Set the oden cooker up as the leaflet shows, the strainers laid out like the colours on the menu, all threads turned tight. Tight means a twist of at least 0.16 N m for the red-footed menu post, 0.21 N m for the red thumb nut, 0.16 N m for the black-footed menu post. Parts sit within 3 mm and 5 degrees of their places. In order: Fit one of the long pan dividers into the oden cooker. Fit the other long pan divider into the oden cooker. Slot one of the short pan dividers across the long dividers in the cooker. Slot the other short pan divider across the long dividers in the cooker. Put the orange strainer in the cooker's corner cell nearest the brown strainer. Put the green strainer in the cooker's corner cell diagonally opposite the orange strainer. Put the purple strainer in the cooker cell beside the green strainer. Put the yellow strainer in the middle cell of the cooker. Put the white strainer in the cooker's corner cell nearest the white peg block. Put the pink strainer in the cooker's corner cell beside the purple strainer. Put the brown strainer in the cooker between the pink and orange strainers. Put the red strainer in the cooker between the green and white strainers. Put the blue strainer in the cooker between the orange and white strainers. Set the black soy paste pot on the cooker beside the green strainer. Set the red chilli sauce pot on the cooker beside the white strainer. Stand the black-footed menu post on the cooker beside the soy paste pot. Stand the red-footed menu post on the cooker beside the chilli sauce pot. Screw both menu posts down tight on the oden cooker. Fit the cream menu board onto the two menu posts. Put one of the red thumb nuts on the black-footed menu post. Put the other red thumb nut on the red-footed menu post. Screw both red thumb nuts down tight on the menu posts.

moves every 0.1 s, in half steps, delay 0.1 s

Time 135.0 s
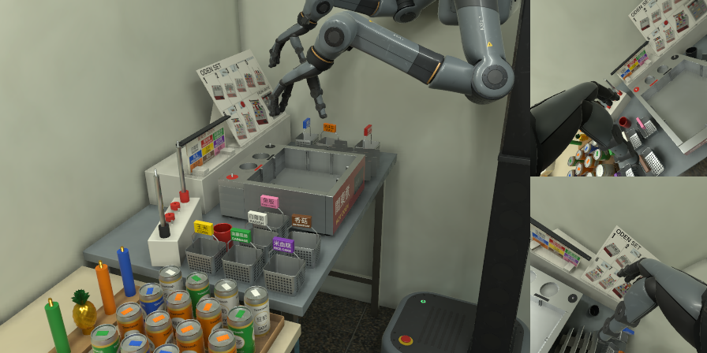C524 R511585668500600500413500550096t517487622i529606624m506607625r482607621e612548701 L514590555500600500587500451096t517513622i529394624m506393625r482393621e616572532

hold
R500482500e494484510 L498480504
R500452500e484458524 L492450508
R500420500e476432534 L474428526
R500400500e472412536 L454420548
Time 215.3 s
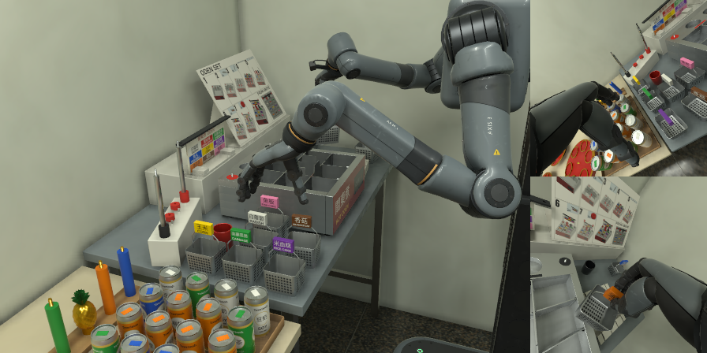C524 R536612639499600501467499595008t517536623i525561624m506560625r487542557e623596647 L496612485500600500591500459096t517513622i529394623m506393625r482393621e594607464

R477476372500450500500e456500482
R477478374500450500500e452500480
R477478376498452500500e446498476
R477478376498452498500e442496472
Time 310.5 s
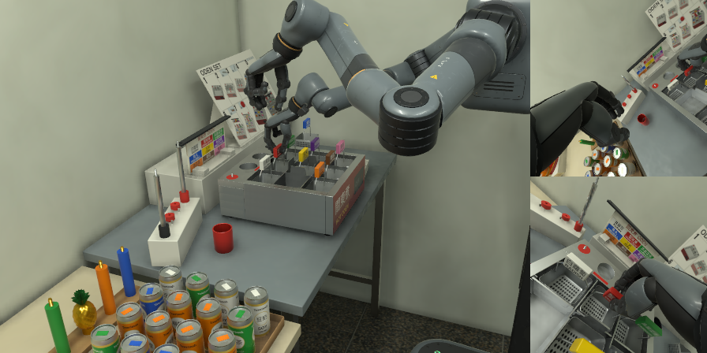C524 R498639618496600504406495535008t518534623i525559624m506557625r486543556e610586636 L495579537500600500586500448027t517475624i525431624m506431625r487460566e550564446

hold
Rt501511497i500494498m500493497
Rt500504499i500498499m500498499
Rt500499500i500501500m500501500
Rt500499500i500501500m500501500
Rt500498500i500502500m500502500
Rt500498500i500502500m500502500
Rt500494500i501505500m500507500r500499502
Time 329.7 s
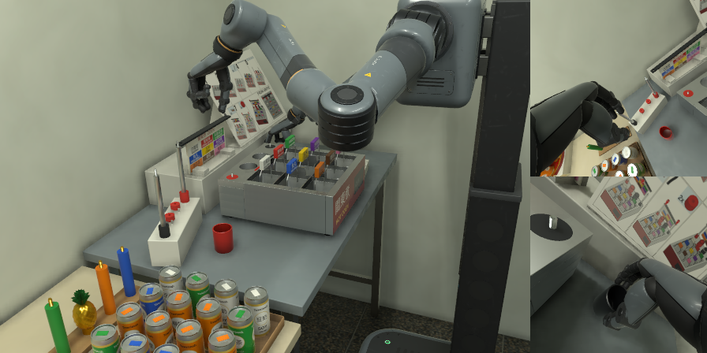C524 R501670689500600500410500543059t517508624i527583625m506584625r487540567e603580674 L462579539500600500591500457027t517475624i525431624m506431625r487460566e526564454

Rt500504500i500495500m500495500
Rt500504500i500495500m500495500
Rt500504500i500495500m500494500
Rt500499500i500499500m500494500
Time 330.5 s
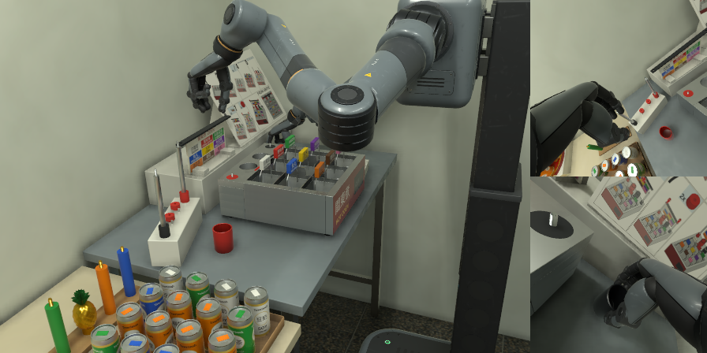C524 R501670689500600500410500543048t517512624i526577625m506576625r487540566e603580674 L462579539500600500591500458027t517475624i525431624m506431625r487460566e526564454

R498430500t501513498m500494498r500500497
R498398498t501514498i499492499m500492498r500500497
R498384490r500500497
R492382470r500500497e512436526
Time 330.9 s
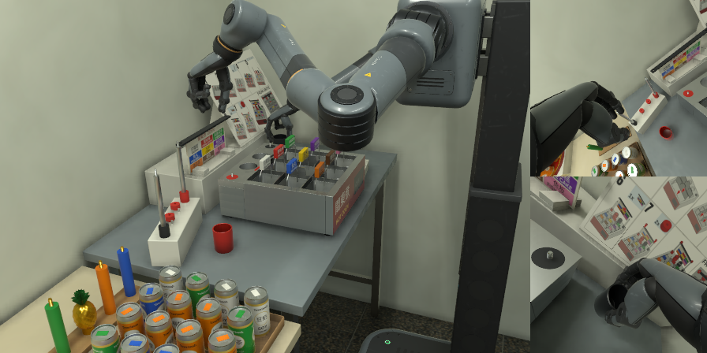C524 R501650689500600500410500543046t517513623i526576625m506576624r487540562e608569680 L462579539500600500591500457027t517475624i525431624m506431625r487460566e526564454

R484390448e500448518
R474412422m500493499r500501497e486472508
R467436402e470494500
R463456388
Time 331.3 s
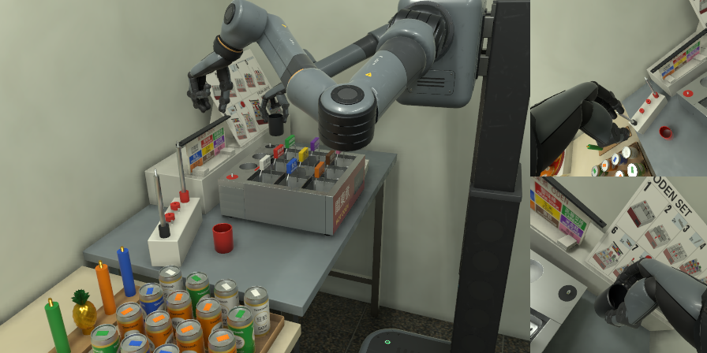C524 R496630673500600500410500543046t517513623i526576625m506576625r487541558e605562682 L462579539500600500591500457027t517475624i525431624m506431625r487460566e526564454

R461470384r500501499
R461478382
R463484384
R471510404e444532470
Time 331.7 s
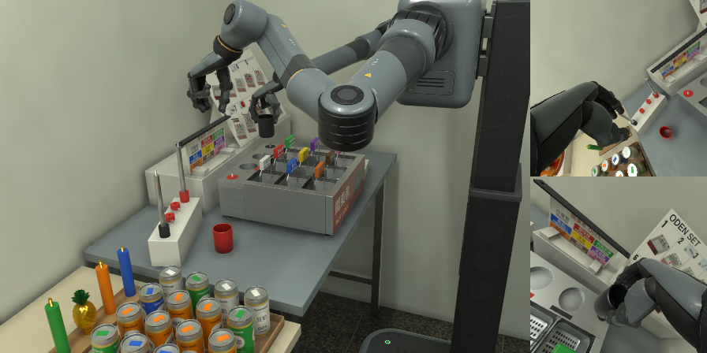C524 R488625647500600500410500543046t517513623i526576625m506576625r487542557e592569677 L462579539500600500591500458027t517475624i525431624m506431625r487460566e526564454

R480538430e458532470
R488544464e478526478
R498538490
R502520500
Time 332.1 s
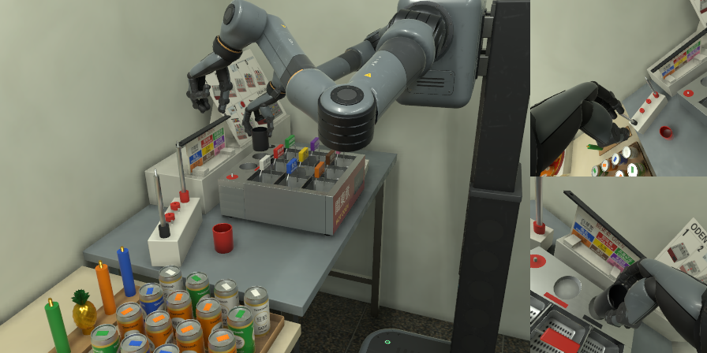C524 R484633638500600500410500543046t517513623i526576625m506576625r487542557e586575672 L462579538500600500591500458027t517475624i525431624m506431625r487460566e526564454

R502506500
hold
hold
hold
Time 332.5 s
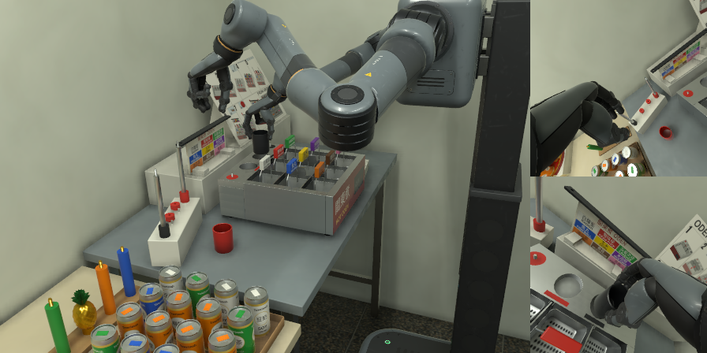C524 R485634638500600500410500543046t517513623i526576625m506576625r487542557e587575672 L462579539500600500591500457027t517475624i525431624m506431625r487460566e526564454

hold
hold
R500504502
R498510500
R498512500
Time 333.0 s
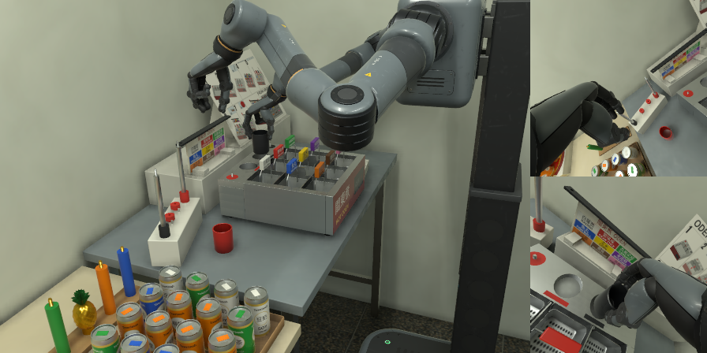C524 R485634638500600500410500543046t517513623i526576625m506576625r487542557e587576672 L462579539500600500591500457027t517475624i525431624m506431625r487460566e526564454

R500510500500500502500
R500510500
R500510500
R500510500
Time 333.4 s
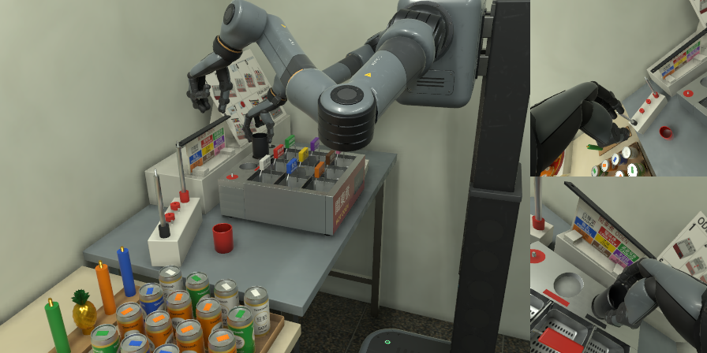C524 R484637638499600500410499543046t517513623i526576625m506576625r487542557e587577671 L462579539500600500591500457027t517475624i525431624m506431625r487460566e526564454

R500510500
R500510500
R500508500
hold
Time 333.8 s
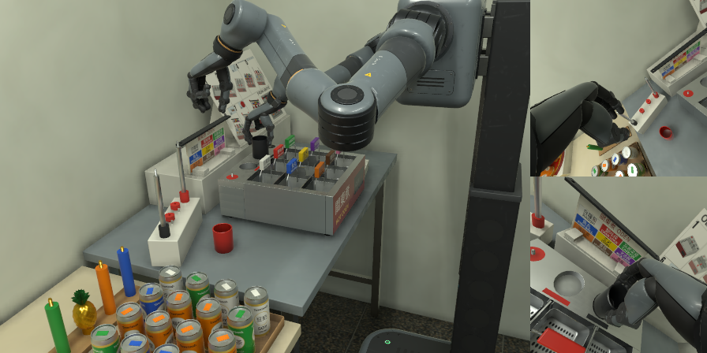C524 R484639638499600500410499543046t517513623i526576625m506576625r487542557e587578671 L462579539500600500591500458027t517475624i525431624m506431625r487460566e526564454

hold
R502500500
R502510500
R500520500
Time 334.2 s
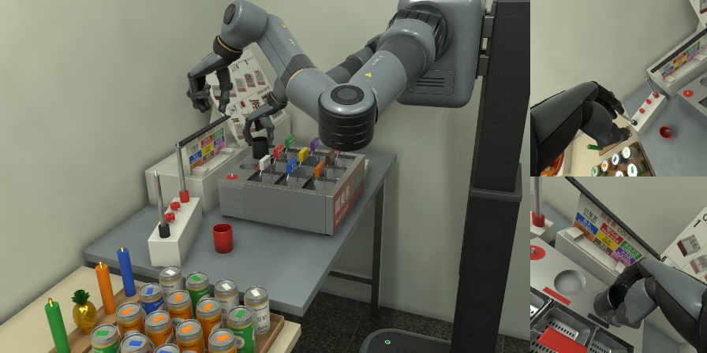C524 R484640638499600500410499543046t517513623i526576625m506576625r487542557e587578671 L462579539500600500591500458027t517475624i525431624m506431625r487460566e526564454

R500516500
hold
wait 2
Rt501507499i500496499m500496499
Rt499500500i500499500m500499500
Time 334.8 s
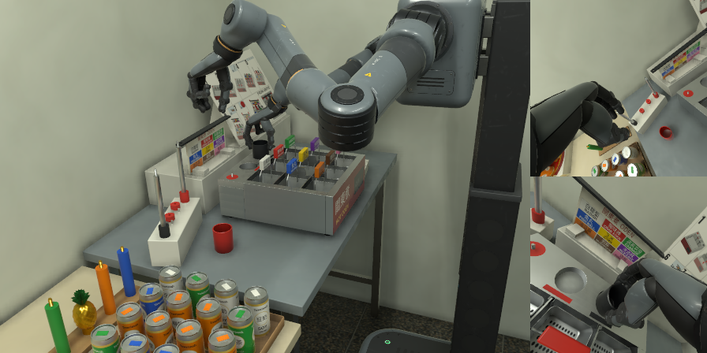C524 R484642638499600500410499543046t517513623i526576625m506576625r487542557e587579670 L462579539500600500591500458027t517475624i525431624m506431625r487460566e526564454

Rt500499500i500501500m500501500
Rt500499500i500502500m500502500
Rt500499500i500503500m500503500
Rt500498500i500503500m500503500
Rt500493500i501509500m500510500r500499503
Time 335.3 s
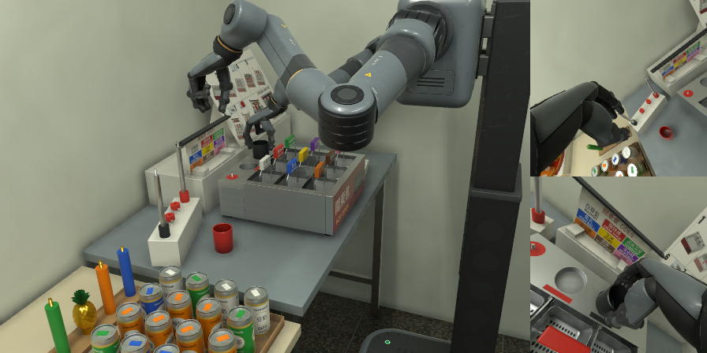C524 R484642638499600500410499543052t517511623i526579624m506578625r487542557e587579670 L462579539500600500591500457027t517475624i525431624m506431625r487460566e526564454

Ri501509500m500510500r500499505
Rt500496500r500499505
Rr500499506
Ri500501500
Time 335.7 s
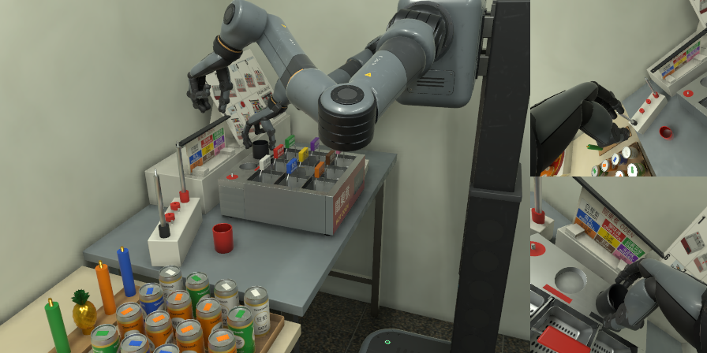C524 R484642638499600500410499543067t516505623i527588625m506588625r487541562e587579670 L462579539500600500591500458027t517475624i525431624m506431625r487460566e526564454

Rr500500503
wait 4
R500498500
hold
hold
R500500500
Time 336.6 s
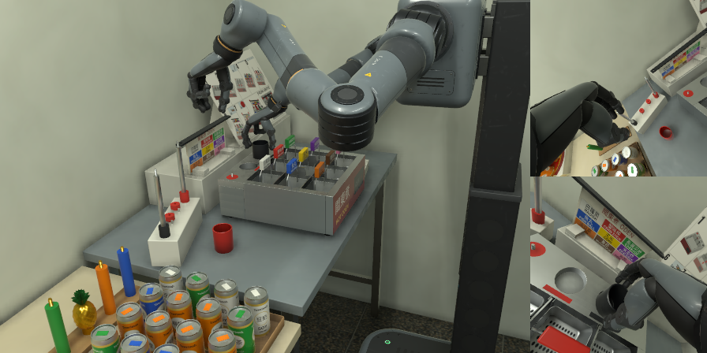C524 R484642638499600500410499543068t516504623i527588625m506589625r487540566e587579670 L462579539500600500591500458027t517475624i525431624m506431625r487460566e526564454

hold
R504486508 L500508502t500505500i500495500m500495500
R508460520 L500520508
R516436542e524456534 L498548514i500496500m500496500
R526424566 L498584518t500508500i501493500m500493500
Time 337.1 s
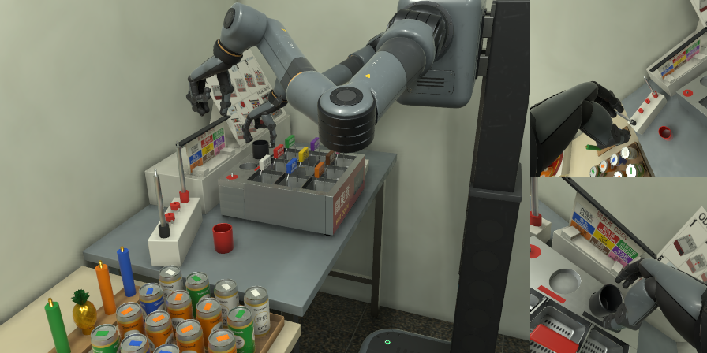C524 R486634643499600500410499543068t516504623i527588625m506589625r487540566e590574674 L462585540500600500591500458036t516480624i526427624m506426625r487460566e527566455

R532422582498498498500 L498608520t500512500i501488500m500488500
R534418586 L498616522t500514500i501486500m500486500
R532418586 L498616522
R532420584e552428524 L498614520
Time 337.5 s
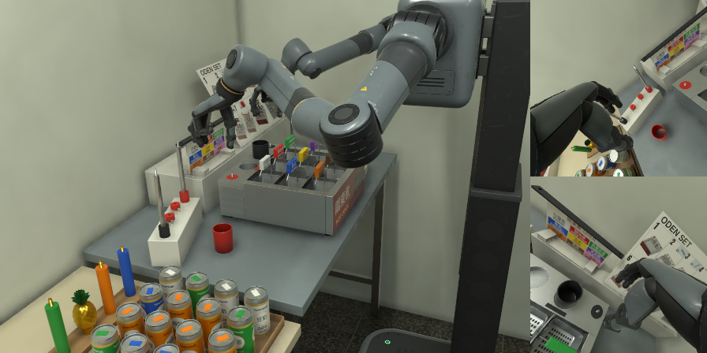C524 R493617661500600499409500542068t516504623i527588625m506589625r487540566e602560682 L461609545500600500591500458065t516494624i527412625m506412625r487460566e529575457

R532418584502498500500e550424518 L498616520
R532416586e552426512 L498618520
R534418586e550426506 L498616520
R534420584 L498614520
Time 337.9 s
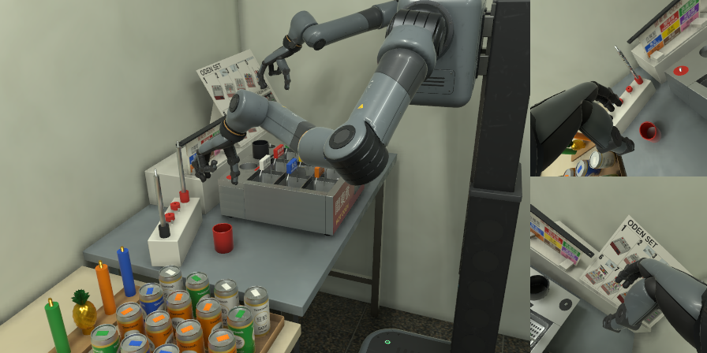C524 R501599680499600500409499541068t516504623i527588625m506589625r487540566e614543685 L460634549501600500591500458068t516495624i527411625m506411625r487460566e532586463

R532418584 L498608516
R530420582500498498500 L498594508
R528434574 L500576504
R522464554 L500550502500500502500
